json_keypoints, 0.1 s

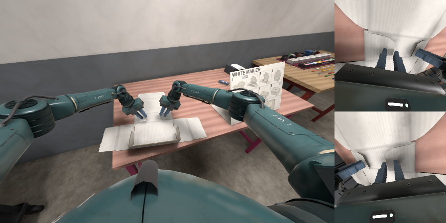R 586 -53 28, 0 43 -90, 1 -90 -43, 20. L 585 70 28, 1 -43 -90, 0 -90 43, 19. Base. Head -8 45. Camera 108 -11 529, 70 -10 -71, -14 -99 0
{"right": {"points": [586.3, -104.8, 135.8, 586.0, -34.9, 36.2, 586.6, -70.7, 19.0]}, "left": {"points": [583.5, 122.2, 135.8, 584.9, 52.5, 36.1, 584.8, 88.0, 19.1]}, "base": [0.0, 0.0, 0.000], "head": [-0.140, 0.787]}

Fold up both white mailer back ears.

{"right": {"points": [587.0, -108.7, 135.2, 586.4, -39.9, 34.8, 586.8, -76.7, 17.8]}, "left": {"points": [584.1, 127.5, 134.1, 585.0, 58.9, 33.6, 584.8, 95.4, 16.8]}, "base": [0.0, 0.1, 0.000]}
